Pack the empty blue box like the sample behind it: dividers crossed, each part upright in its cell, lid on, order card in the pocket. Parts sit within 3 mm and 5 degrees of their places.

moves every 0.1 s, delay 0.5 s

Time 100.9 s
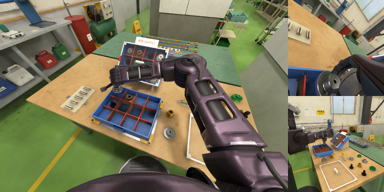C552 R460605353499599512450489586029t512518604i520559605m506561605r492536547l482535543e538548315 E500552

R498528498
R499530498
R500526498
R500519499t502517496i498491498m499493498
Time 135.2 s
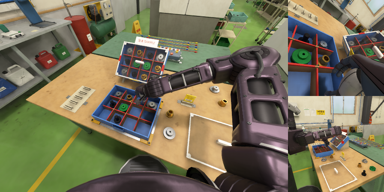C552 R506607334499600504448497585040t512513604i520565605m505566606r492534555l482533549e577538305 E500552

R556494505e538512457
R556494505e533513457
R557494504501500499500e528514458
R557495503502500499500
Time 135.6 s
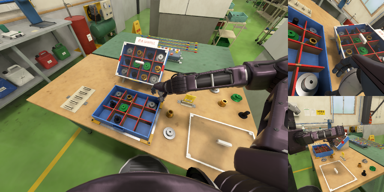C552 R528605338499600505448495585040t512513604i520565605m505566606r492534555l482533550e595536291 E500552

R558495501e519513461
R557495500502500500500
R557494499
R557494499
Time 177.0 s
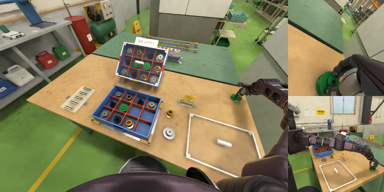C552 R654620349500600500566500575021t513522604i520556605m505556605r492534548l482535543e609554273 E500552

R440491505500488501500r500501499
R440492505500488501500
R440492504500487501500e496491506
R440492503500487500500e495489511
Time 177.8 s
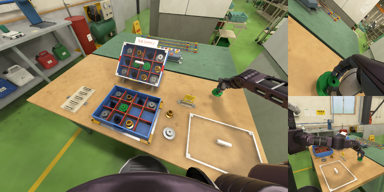C552 R614611352500600500542500591021t512522604i520556605m505556605r492536547l481535543e613548267 E500552

R440492493500487500500
R441491491500487500500e490493517
R442492490500487500500e489491518
R442492488500487501500e488492518
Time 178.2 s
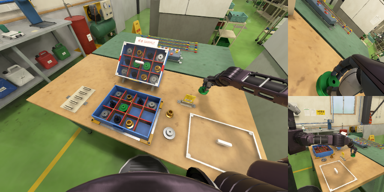C552 R591608353501600500526500597021t512522604i520556605m505556605r492536547l481535543e610545271 E500552

R443492485500487501500e488494517
R444491483500487500500e485494519
R444491482500488500500e483493521
R444492480500488500500e481493522
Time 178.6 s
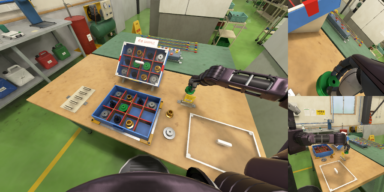C552 R568605351501600500509500600021t512522604i520556605m505556605r492536547l481535543e607543278 E500552

R444492478500487500500e478493523
R445493476500487500500e476493523
R445492475499487500500e473493524
R446492475499488501500e468493524
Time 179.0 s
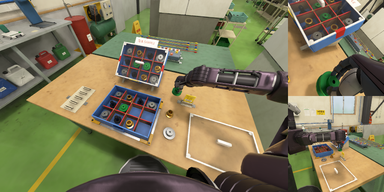C552 R545602345501600500491500600021t512522604i520556605m505556605r492536547l481535543e601540286 E500552

R446492475500488501500e467492523
R446493475500488500500t500516495e462494524
R447494475500488500500e459493522
R452501478500489500500
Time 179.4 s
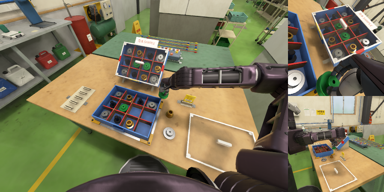C552 R524599337501600501474500597021t512522604i520556605m505556605r492536547l481535543e591537296 E500552

R459508481500491500500
R473516487500494500500
R486518493500496501500
R495514497
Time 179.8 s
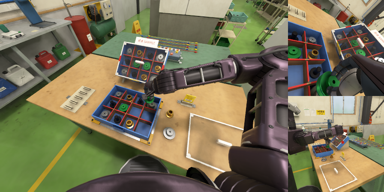C552 R503597327501600500458500591021t512522604i520556605m505556605r492536547l481535543e576534305 E500552

hold
hold
hold
hold
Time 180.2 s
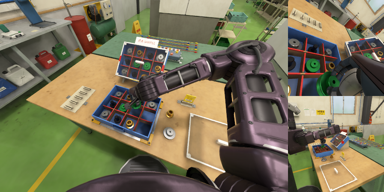C552 R489601321501600500449500586021t512522604i520556605m505556605r492536547l481535543e566538310 E500552

hold
R500499500
R500500500
hold
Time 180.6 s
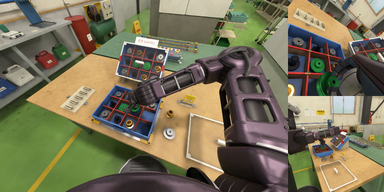C552 R488603321500600500448500585021t512522604i520556605m505556605r492536547l481535543e565539311 E500552

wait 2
R499509499
R499520499
R498530499e494522503
R499532500e496523503
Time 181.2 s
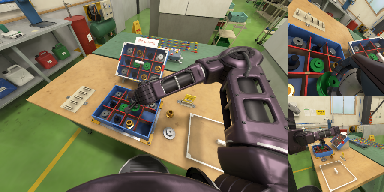C552 R489603321500600500448500585021t512522604i520556605m505556605r492536547l481535543e566540311 E500552

R499527499e496519502
R499519499t501512497i499495498m500493497
R499514498t500504499i500498499m500497499
R499508499t500499500i500501500m500501500
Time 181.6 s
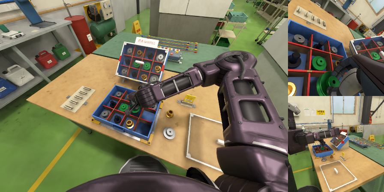C552 R488611321500600500448500585021t512522604i520556605m505556605r492536547l481535543e565544311 E500552

R499505499t500497500i500503500m500503500
Rt500497500i500505500m500504500
hold
Rt500498500i500501500
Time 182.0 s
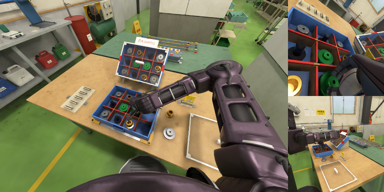C552 R488619321500600500448500585022t512522604i520556605m505556605r492536547l481535543e564551312 E500552

hold
R499496500
R499488500
R499478499t501500500i500501501r500499503l500500502
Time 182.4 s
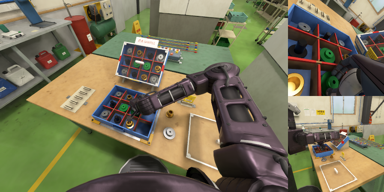C552 R488621321500600500448500585030t511518604i520561605m505561605r492536547l481535543e564552312 E500552

R500469499l500499503
R500468499r500498506l501498505e503472498
R499474499r500499503e500477498
R499483499l500500503
R499492499r500500502l500500501
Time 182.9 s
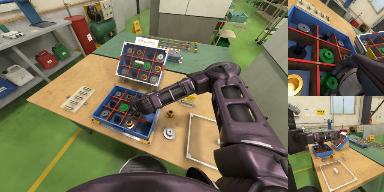C552 R488618321500600500448500585030t511517604i520560605m505561605r492536547l481535543e564550312 E500552

Rl500500502
hold
Rr500500502
hold
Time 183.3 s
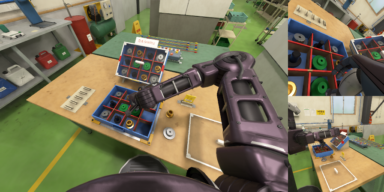C552 R488607321500600500448500585031t512518604i520561606m505561605r492534552l482533548e565541311 E500552

hold
B497501500
B488504499
B476508498
B463511498
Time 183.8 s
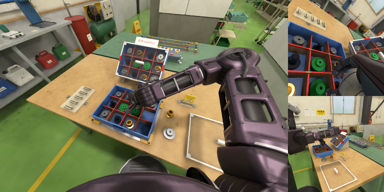C552 R488605321500600500448500585031t512518604i520561606m505561605r492534555l482533550e565541311 E500552

B453514497
B445517496
B442519496
B440519496
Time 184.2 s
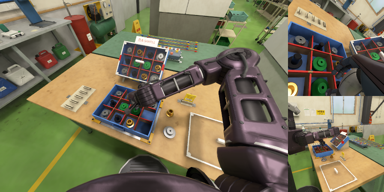C552 R488606320500600499448500585031t512518604i520561606m505561605r492534555l482533550e564540309 E500552

B442518496
B447517497
B455515497
B464511498
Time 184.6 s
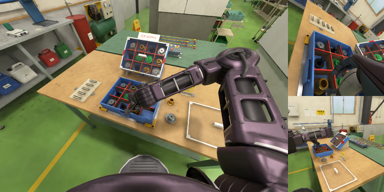C552 R488605320500600500448500585031t512518604i520561606m505561605r492534555l482533550e565541311 E500552

B476507498
B489503499
hold
hold
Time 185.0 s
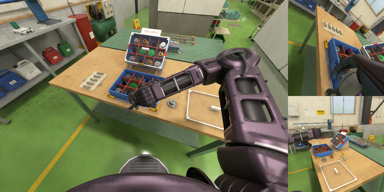C552 R489605321500600500448500585031t512518604i520561606m505561605r492534555l482533550e566541314 E500552

hold
hold
hold
hold
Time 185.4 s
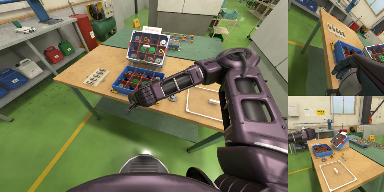C552 R488605321500600500448500585031t512518604i520561606m505561605r492534555l482533550e565541311 E500552

R499500500
hold
hold
R506495503
